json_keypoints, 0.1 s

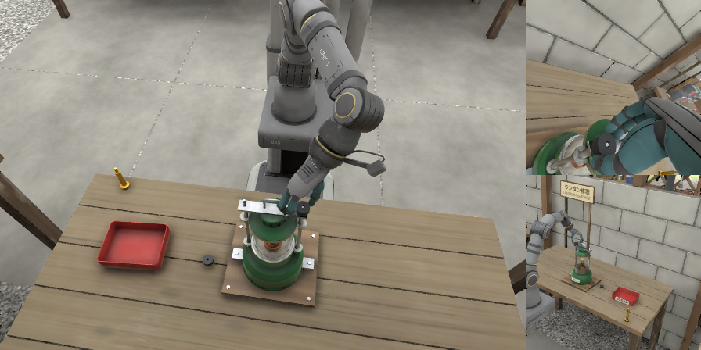R 549 55 294, -1 2 -100, 64 -77 -2, 32, tips 13 17 105, 18 62 105, 4 62 105. Base. Camera 907 44 868, -59 -11 -80, -15 99 -2
{"arm": {"points": [550.0, 52.4, 413.6, 532.5, 74.7, 294.2, 565.6, 34.7, 293.2], "thumb": [12.8, 17.2, 104.6], "index": [17.7, 61.7, 105.5], "middle": [3.6, 61.7, 105.5]}, "base": [0.0, 0.0, 0.000]}

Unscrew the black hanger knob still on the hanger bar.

{"arm": {"points": [550.1, 55.0, 413.3, 547.9, 76.2, 293.4, 552.0, 34.5, 293.3], "thumb": [12.8, 22.1, 104.6], "index": [17.7, 55.8, 105.5], "middle": [3.6, 56.8, 105.5]}, "base": [0.1, 0.0, 0.000]}
